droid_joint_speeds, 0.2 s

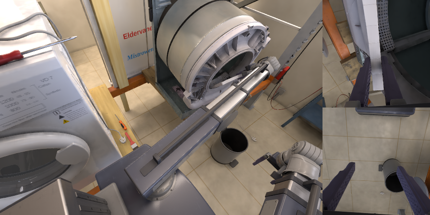R joints -15 29 2 0 -90 17, 469 -61 906, 0 0 -100, 5 100 0, 80. L joints 7 169 171 -32 -74 -11, 837 389 951, 22 54 -81, 8 82 57, 18. Torso joints 655. Camera 2 62 1597, 34 50 -80, 83 -56 0

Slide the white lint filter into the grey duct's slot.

[0.00, 0.000, 0.000, 0.00, 0.00, 0.00, 0.00, 0.13, 0.009, 0.009, 0.19, 0.07, -0.15, 0.82, 0.000]
